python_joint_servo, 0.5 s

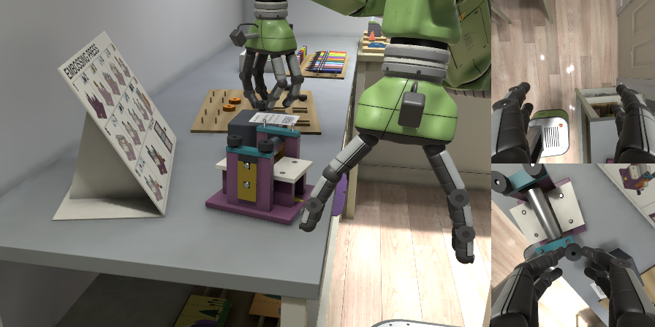R joints -43 13 80 18 123 144 -161, 448 146 965, 0 0 -100, 83 -55 0, 21, tips 19 -18 147, 18 20 148, -18 26 147, -18 -26 146. L joints 69 -17 89 51 127 138 -125, 246 629 969, 8 23 -97, 99 -7 7, 126, tips 18 74 147, 18 -74 147, -18 -74 147, -18 74 147. Torso joints 673. Base. Camera 276 1134 1229, 20 -91 -36, -98 -22 0
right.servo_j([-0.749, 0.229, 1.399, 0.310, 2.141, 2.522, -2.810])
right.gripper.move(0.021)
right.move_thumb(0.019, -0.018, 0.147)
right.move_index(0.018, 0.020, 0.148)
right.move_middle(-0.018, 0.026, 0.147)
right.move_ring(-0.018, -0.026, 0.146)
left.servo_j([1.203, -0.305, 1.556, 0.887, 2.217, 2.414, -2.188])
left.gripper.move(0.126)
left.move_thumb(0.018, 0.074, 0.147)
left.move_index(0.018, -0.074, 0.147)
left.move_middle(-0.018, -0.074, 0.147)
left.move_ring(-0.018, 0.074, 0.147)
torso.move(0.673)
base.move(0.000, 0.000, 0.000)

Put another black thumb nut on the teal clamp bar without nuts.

right.servo_j([-0.769, 0.230, 1.385, 0.316, 2.169, 2.494, -2.789])
right.gripper.move(0.006)
right.move_thumb(0.019, -0.013, 0.145)
right.move_index(0.018, 0.011, 0.145)
